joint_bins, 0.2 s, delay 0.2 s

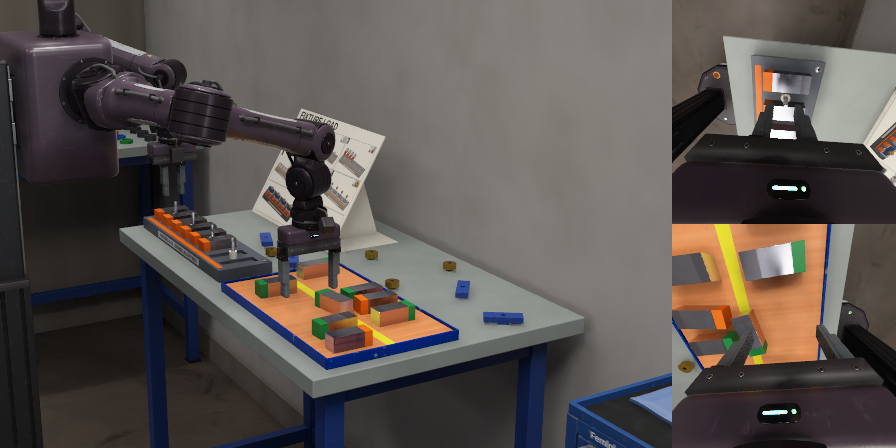R joints 109 81 -126 108 -73 -2 26, 389 -410 65, 0 0 -100, -100 0 0, 91. L joints 116 68 -131 118 -71 1 46, 394 319 89, 0 0 -100, 100 0 0, 29. Torso joints 790. Base. Camera -493 -2098 744, 47 84 -28, 87 -49 0

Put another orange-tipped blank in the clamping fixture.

123 132 132 96 129 136 94 212 128 128 128 128 128 128 128 66 128 128 128 128
